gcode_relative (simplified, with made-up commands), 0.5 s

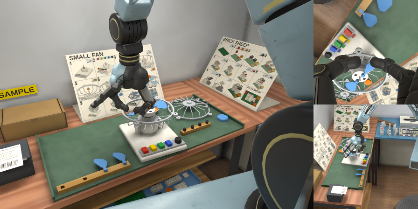R 647 84 169, 9 -2 -100, 64 77 4, 17, tips 0 -22 158, 30 124 158, 0 19 161, -30 125 157. Camera -49 235 566, 84 -29 -46, -32 -95 1

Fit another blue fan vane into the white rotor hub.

G91 G1 X-65.3 Y76.5 Z-33.9 A0.7 B2.4 C29.4 S17.5
